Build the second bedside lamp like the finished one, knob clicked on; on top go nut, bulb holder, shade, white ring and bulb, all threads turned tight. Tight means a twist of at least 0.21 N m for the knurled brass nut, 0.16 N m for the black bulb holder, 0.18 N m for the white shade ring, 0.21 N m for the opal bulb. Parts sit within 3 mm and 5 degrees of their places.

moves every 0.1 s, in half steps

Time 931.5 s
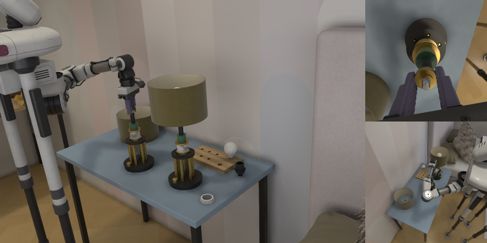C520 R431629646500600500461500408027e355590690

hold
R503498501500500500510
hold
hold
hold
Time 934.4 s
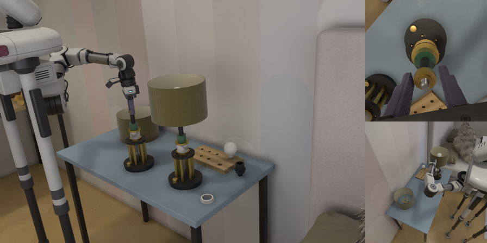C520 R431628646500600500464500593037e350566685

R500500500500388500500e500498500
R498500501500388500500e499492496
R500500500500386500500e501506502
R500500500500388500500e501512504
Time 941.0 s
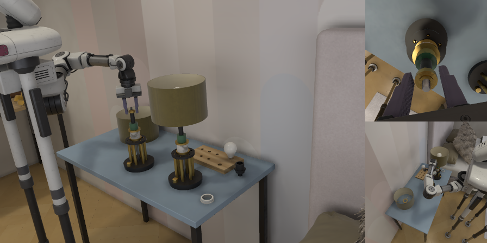C520 R431629646500600500598500517037e351571687

R500500500500386500500
R500500500500388500500e499488496
R500498500500388500500
R500500500500388500500e500500500
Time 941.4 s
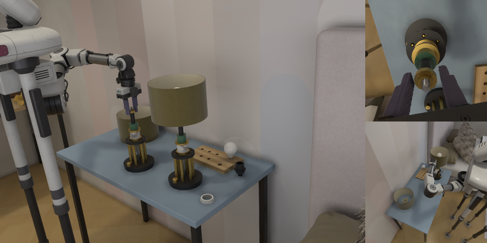C520 R431629646500600500557500582037e350566686

R498500501500388500500e499498498
R500500500500388500500
R500500500500386500500e501504502
R500500500500386500500
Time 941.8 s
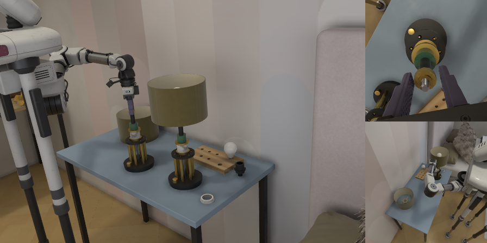C520 R431629646500600500482500598037e350565685

R500500500500388500500e501510504
R500500500500388500500e500500500
R502500499500388500500e501504502
R500500500500386500500e500500500
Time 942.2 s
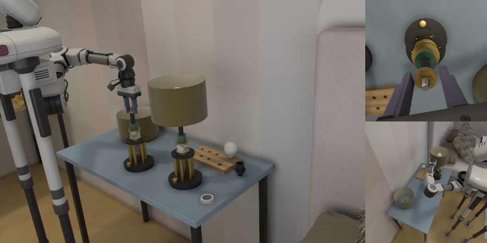C520 R431629646500600500418500557037e350566685

R500500500500386500500
R500500500500388500500e499506503
R500500500500388500500
R500500500500412500500
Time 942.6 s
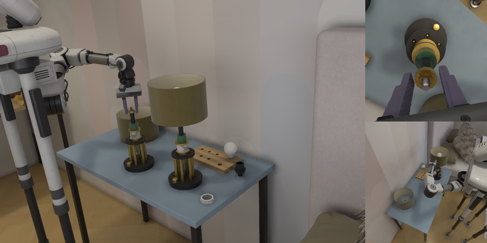C520 R431629646500600499402500482037e350566685

R500500500502452499500
R500500500
hold
R500500500498500501463
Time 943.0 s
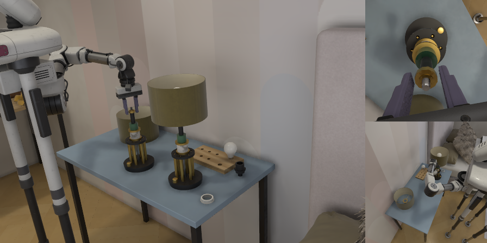C520 R431629646500600500408501462037e350563684

hold
hold
hold
hold
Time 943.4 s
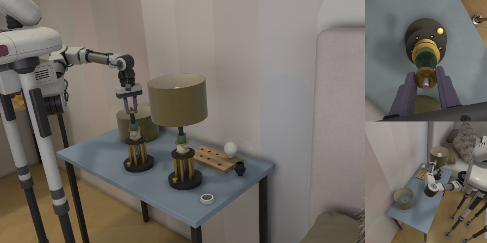C520 R431629646500600500408500462027e350564685

hold
R500500500500524500500
R500500500500566500500
R500500500500598500500
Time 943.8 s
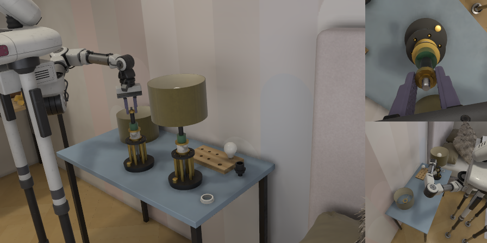C520 R431629646500600500401500489027e350566686

R500500500500610500500e505540513
R500500500500612500500
R500500500500614500500
R500500500500614500500e506540511
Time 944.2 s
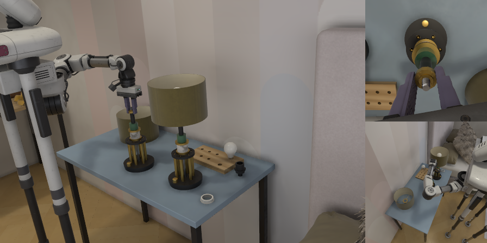C520 R431629646500600500422500563027e352575688

R500500500500612500500
R500500500500612500500
R500500500500614500500e507534506
R500500500500614500500
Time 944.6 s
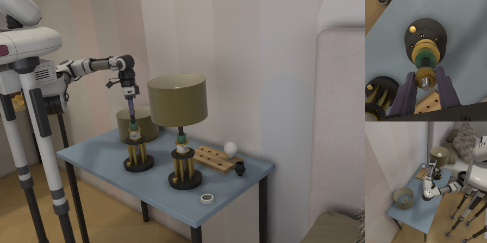C520 R431629646500600500489500599027e353583690

R500500500500612500500e506528504
R498500501500612500500e497496499
R498500501500612500500
R499500503500612500500e500508500
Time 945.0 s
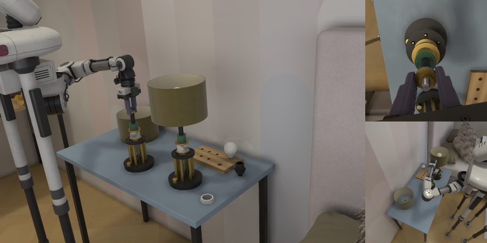C520 R431629646501600500562500578027e353585690

R499500503500614500500e497494499
R499500503500614500500e497486497
R501500502500612500500
R501500502501612502500e501502502
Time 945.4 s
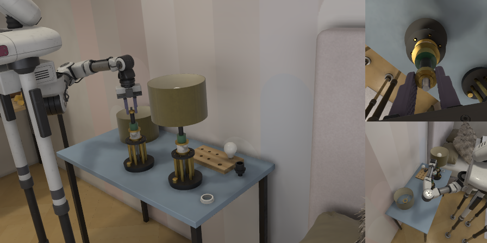C520 R431629646501600500599499511027e353586690

R501500502500612500500e499490498
R501500502500612500500
R501500502500612500500e499492498
R501500502500614500500e497490499
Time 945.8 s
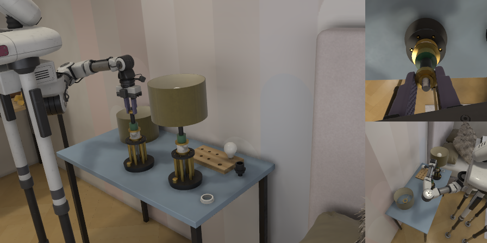C520 R431629646500600499578499438027e354585690

R501500502502612499500
R501500502502612499500e503510501
R501500502500612500500e497490499
R501500502500614500500e499492498
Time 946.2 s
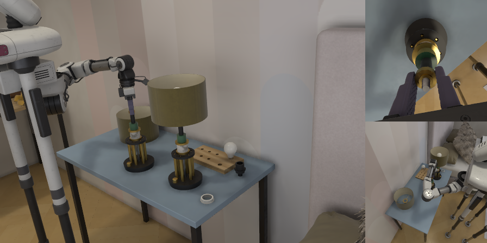C520 R431629646500600500511500401027e353585690

R503500501500614500500
R503500501500590500500
R503500501500548500500
hold
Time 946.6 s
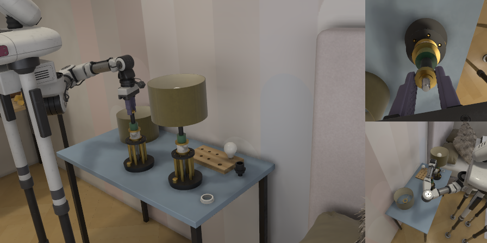C520 R431629646500600499461500408027e354589690

hold
hold
R503500501502498499510
hold
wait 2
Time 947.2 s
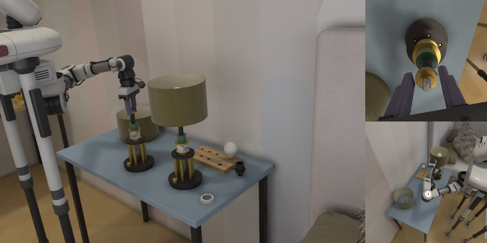C520 R431629646501600500461500408037e355589690

hold
R499500498500500500500
R499500498500476500500e496486500
R500500500500434500500
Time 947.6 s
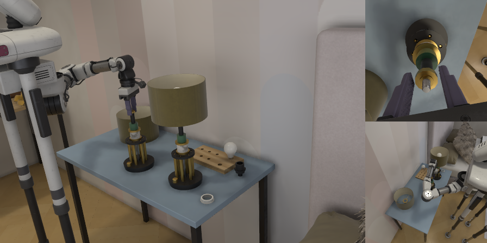C520 R431629646501600500472500404037e354588690

R498500501500402500500e490464495
R498500501500390500500
R498500501500388500500e490466495
R500500500499386498500e491464493
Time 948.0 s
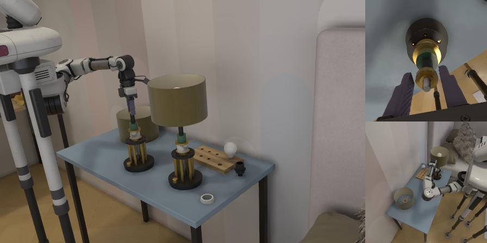C520 R431629646500600500546500411037e353581689

R500500500499386498500
R500500500500388500500e493462492
R500500500500388500500
R500500500500388500500e494458489
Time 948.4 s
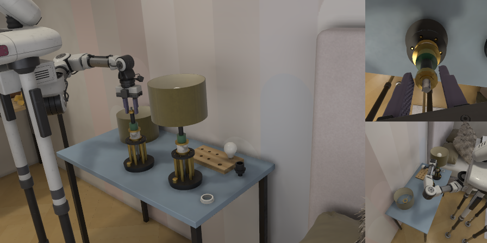C520 R431629646500600500595500470037e351574688

R500500500500386500500e493456488
R500498500500386500500e492454486
R500500500500388500500e495472491
R500500500500388500500e497494499
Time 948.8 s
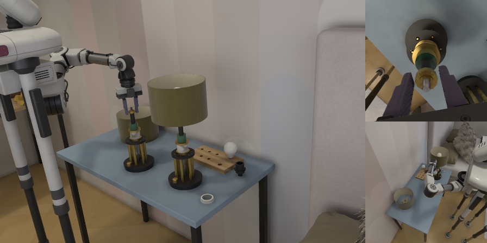C520 R431629646500600500589500546037e350566685

R500500500500388500500
R500500500499388498500e498504501
R500500500500388500500
R500500500500388500500e501510504
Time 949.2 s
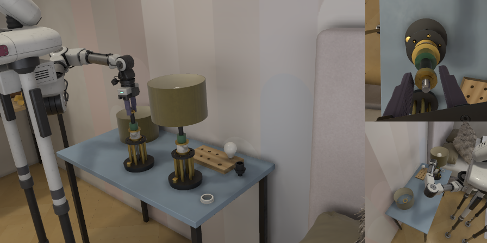C520 R431629646500600500531500595037e350566685

R501500502500386500500e501504502
R500500500500386500500e499506503
R500500500500410500500e501510504
R500500500500454500500
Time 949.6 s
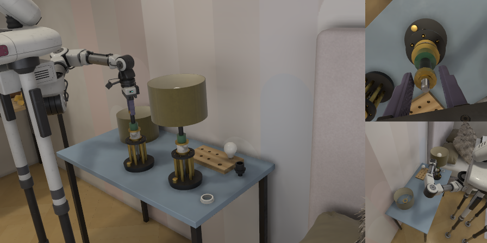C520 R431629646500600500463500593037e350567686

R500500500500486500500
R500500500
R499500498500500500463
R500500500
hold
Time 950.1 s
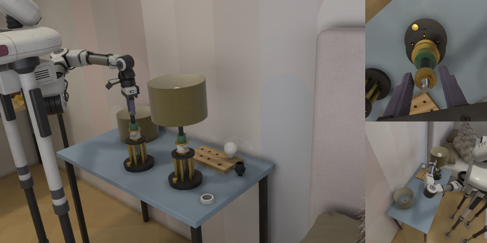C520 R431629646500600500461500592037e350568686

hold
hold
hold
R501500502500526500500
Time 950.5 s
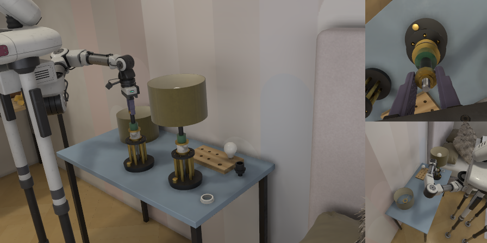C520 R431629646500600500462501593027e350568686

R501500502500568500500
R501500502500604500500
R501500502500616500500e506540511
R501500502500618500500
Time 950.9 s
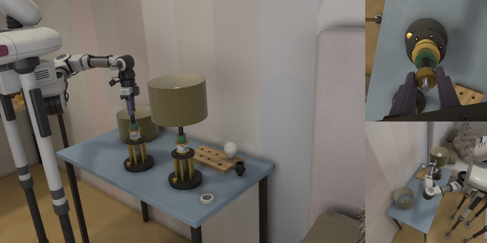C520 R431629646500600499530500595027e351575688

R501500502500618500500
R501500502500618500500e507538508
R501500502500618500500
R501500502502618499500e508534505
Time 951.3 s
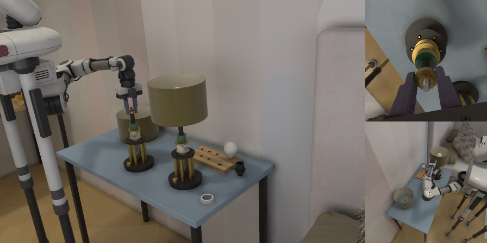C520 R431629646500600500590500543027e353583690

R501500502500618500500e503516503
R501500502500618500500e497492499
R501500502500618500500
R501500502500618500500e503514501
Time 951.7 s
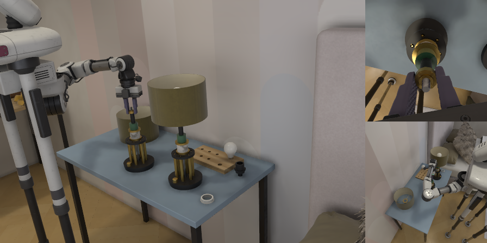C520 R431629646500600500593500463027e354585690

R501500502500618500500e497492499
R501500502500618500500e497490499
R501500502502620499500e501508502
R501500502500596500500e501508502
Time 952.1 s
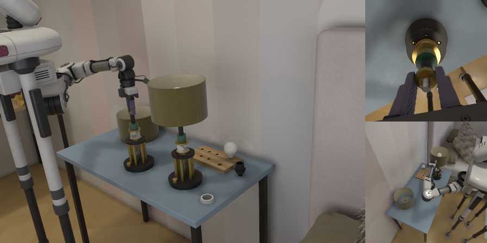C520 R431629646500600500537500407027e354586690

R501500502500552500500
hold
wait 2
R501500502500502500510
hold
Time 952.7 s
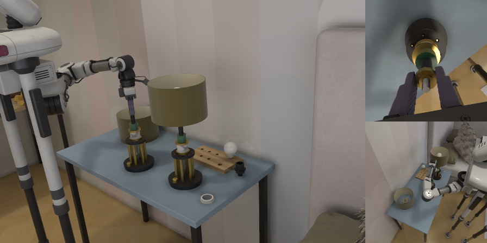C520 R431629646500600500525500403027e354586690

hold
hold
hold
hold
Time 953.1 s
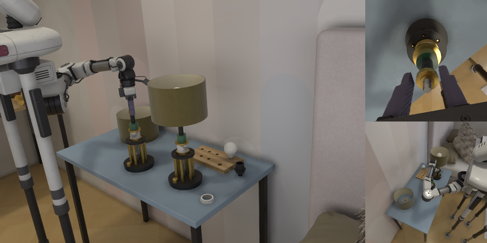C520 R431629646500600500525500403037e354586690

R500486500503500497500
R503460503505500492500e492476497
R509434507511500483521e485464495
R515416511516498475500e480458493
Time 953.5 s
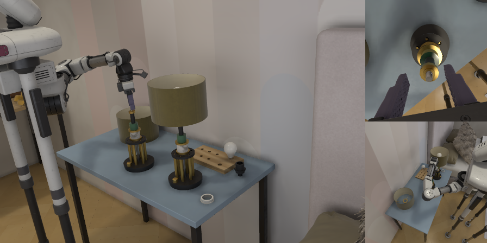C520 R433620647508600505525503403057e352582689

R518408514518500470500e479462491
R521406516520500467500e475464490
R521406516521502466500e475466490
R521406516521502466500e479472491
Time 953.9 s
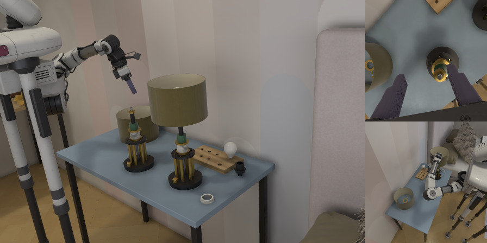C520 R436601650531593519526511404058e348574688

R521404516521502466500e479474491
R521404516520502467500e484478491
R521404516520504469500e485480493
R519404516522506468500e485484493
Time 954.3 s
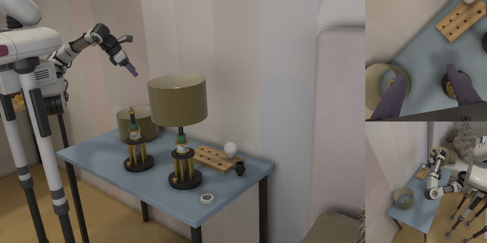C520 R440581654551580531528519406058e344569686

R518412514521506471500e483486494
R513426512516504475500
R509450507511502483500
R505478502
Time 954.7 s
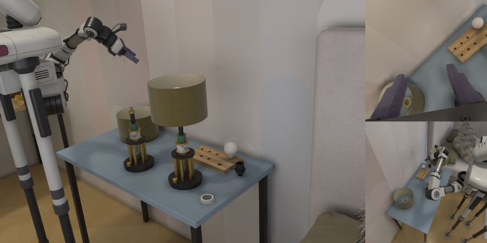C520 R443568656563568537529524407058e342567685

hold
hold
hold
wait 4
B499498498
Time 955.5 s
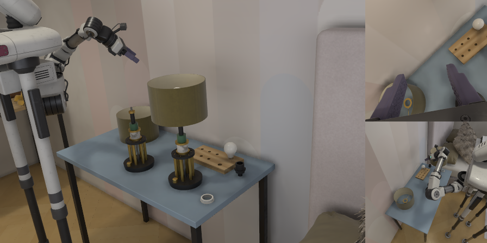C520 R443568656563568537529524407058e342567685

B497495493
B494490486
B491484478
B488478471
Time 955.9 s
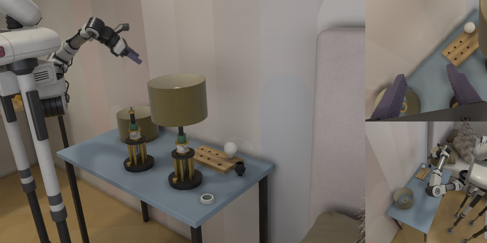C520 R448568645565568534524524406058e348567680

B485474464
B482470457
B480466451
R499500498 B478462447
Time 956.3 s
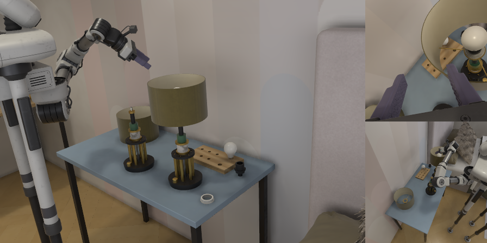C520 R462568614569568526513524404058e365567662

B476459443
B474457440
B473457438
B473456437
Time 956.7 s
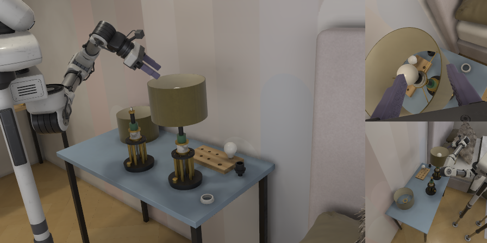C520 R474568569572568514496524403058e386567634

B473456437
B474457438
B475458441
B476460444
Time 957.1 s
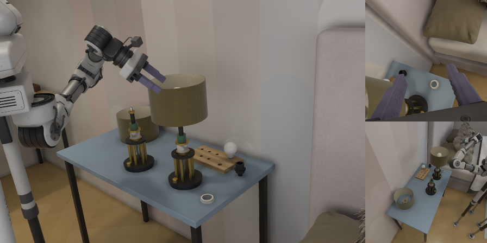C520 R478568522573568502480524405058e403567600

B478463448
B480467452
B483470458
B485474464
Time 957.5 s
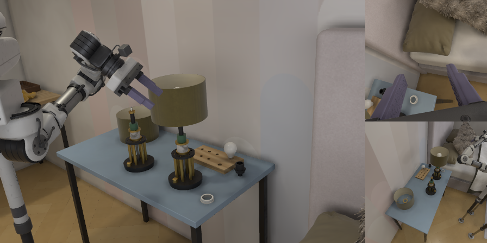C520 R475568486573568492467524409058e412567573

B489479471
B492485479
B495491487
hold
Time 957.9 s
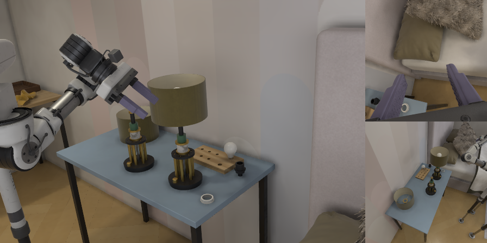C520 R473568472572568488463524411058e414567559

hold
hold
hold
hold
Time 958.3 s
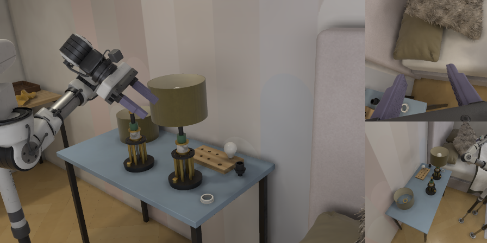C520 R473568472572568488463524410058e415567559

hold
hold
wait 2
R504496499497500499500
R507490497495498498500
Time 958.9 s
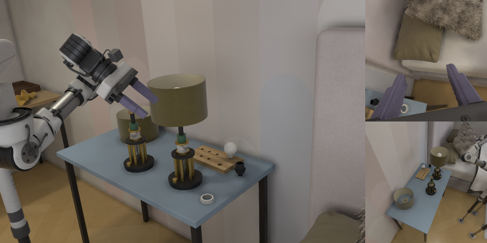C520 R474568472573568487463523410058e415567559

R513482495492496495500e515508494
R518472491488496492500e522512492
R526466490483494489500e528518489
R530458489481492488500e532518488
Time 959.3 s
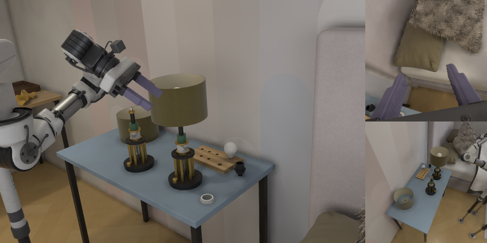C520 R478562470577562484467517407058e418569557

R534452489475492486500e536522482
R540444487471490485500e542526480
R545440489466488485500e547530476
R548436491462486484500e551532470
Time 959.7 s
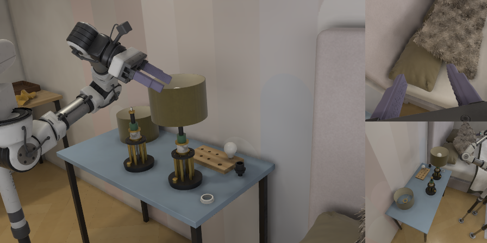C520 R486551468584550479475500403058e427574553

R553434493458484484500e554538467
R558434495454484485500e557542459
R562436500450482487500e559544452
R568440504445480491500e562546443
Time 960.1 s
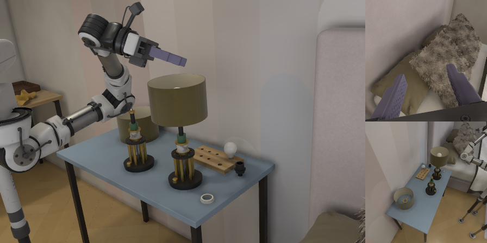C520 R498538468590535475486469406058e438582545

R573448507442478494500e560550439
R581460510439476497500e557548431
R588474512438474500500e556554423
R592490512437470502500
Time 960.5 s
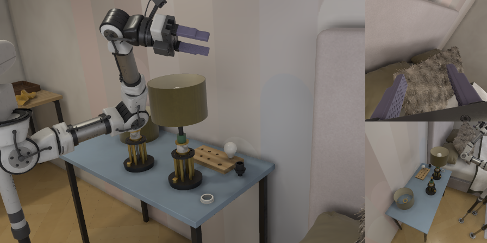C520 R515531470595524478500433426058e450592532

R598510510434468508500e550560406
R601526513433462510500e548562394
R603540519430456512500e540556391
R598540533429446510500e527534408
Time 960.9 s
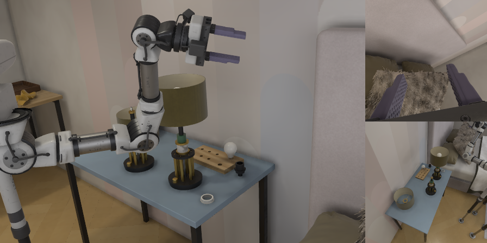C520 R535537473597525494522408468058e459603512

R587534549428438508500e520520418
R572532556429432503500e516512423
R562534558431426498500e513502427
R550540554435424492500e509504428
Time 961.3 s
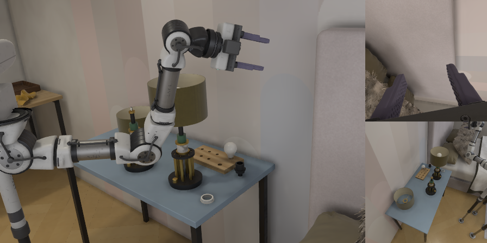C520 R550545484591532526525407527058e463606496

R537544548440422488500e507500427
R526548540447422484500e502504426
R513550529454422479500e500500427
R501548519462424474500e498500426
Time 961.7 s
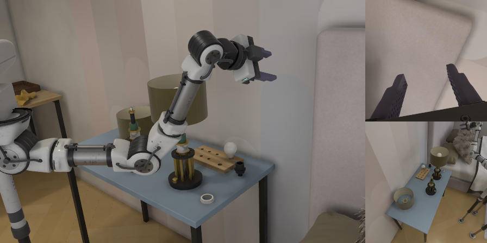C520 R554555491572537558490423562058e464606482

R488544509471424468500e495500429
R480540499480426465500e491500431
R473534485490432461500e492498433
R467524470497438458500e486498428
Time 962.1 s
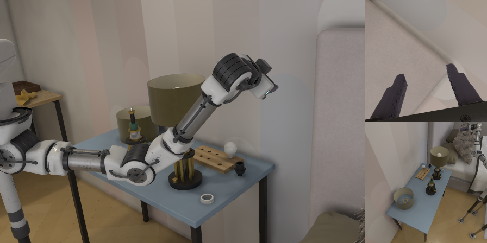C520 R550563489545531584443438554058e462606468

R463512452502450459500e481498422
R470494443498476477500e478488419
R487480454486512509500e477474423
R503476475478540532500e479470439
